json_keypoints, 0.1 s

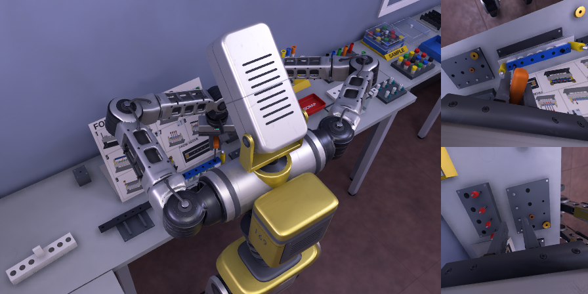R 408 -289 172, 0 0 -100, -100 -3 0, 26. L 346 -51 197, 0 1 -100, 50 87 0, 15. Base. Camera -383 428 1216, 54 -37 -76, -53 -84 3
{"right": {"points": [407.9, -288.8, 292.3, 430.8, -288.2, 172.3, 384.7, -289.6, 172.4]}, "left": {"points": [345.9, -51.8, 317.4, 354.6, -36.0, 197.5, 337.2, -66.4, 197.3]}, "base": [0.0, 0.0, 0.000]}

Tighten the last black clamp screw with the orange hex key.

{"right": {"points": [407.9, -288.8, 292.1, 430.8, -288.2, 172.1, 384.7, -289.7, 172.2]}, "left": {"points": [346.9, -53.7, 317.7, 346.6, -43.2, 197.7, 346.5, -63.2, 197.6]}, "base": [0.1, 0.0, 0.000]}
